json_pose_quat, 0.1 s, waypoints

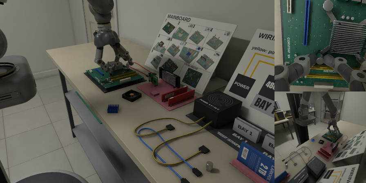R 505 126 63, 6 1 -100, 99 10 6, 12, tips 0 -19 175, 30 110 169, 0 16 177, -30 100 173. Camera 143 -760 434, 44 76 -47, 86 -51 -2
{"arm": {"position": [0.505, 0.126, 0.063], "rotation": [0.020, 0.669, 0.742, 0.022], "gripper": 0.012, "thumb": [0.000, -0.019, 0.175], "index": [0.030, 0.110, 0.169], "middle": [0.000, 0.016, 0.177], "ring": [-0.030, 0.100, 0.173]}}

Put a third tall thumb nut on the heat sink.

{"arm": {"position": [0.505, 0.126, 0.060], "rotation": [0.021, 0.672, 0.740, 0.021], "gripper": 0.000, "thumb": [0.000, -0.015, 0.174], "index": [0.030, 0.113, 0.167], "middle": [0.000, 0.011, 0.175], "ring": [-0.030, 0.100, 0.174]}}
